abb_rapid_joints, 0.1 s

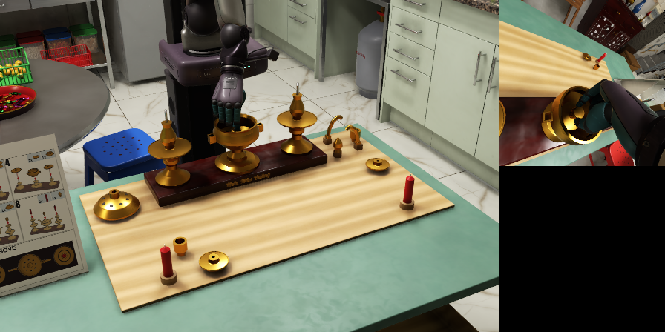R joints 6 20 6 137 64 -22 -38, 422 -48 143, 0 0 -100, 85 -52 0, 11, tips 9 26 125, 20 61 127, 7 44 70, -10 42 62, -22 41 56. Torso joints 727. Base. Camera 1680 -517 809, -80 32 -50, 38 92 -3
MoveAbsJ [6.1,19.7,6.1,137.2,64.0,-22.1,-37.6], vmax, fine, tool0;
g_MoveTo 11.1;
Set_thumb [9.5,26.1,125.1];
Set_index [20.2,60.7,126.6];
Set_middle [6.7,43.7,69.6];
Set_ring [-9.9,42.1,61.8];
Set_little [-22.0,41.0,55.7];
Set_torso [727.3];
Set_base [0.0,0.0,0.0];

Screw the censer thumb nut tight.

MoveAbsJ [6.0,19.6,6.0,137.2,64.3,-22.1,-37.9], vmax, fine, tool0;
g_MoveTo 0.0;
Set_thumb [18.5,42.6,120.4];
Set_index [17.7,45.5,120.7];
Set_ring [-9.9,42.1,60.9];
Set_little [-21.8,41.0,55.8];
Set_base [0.0,0.1,0.0];
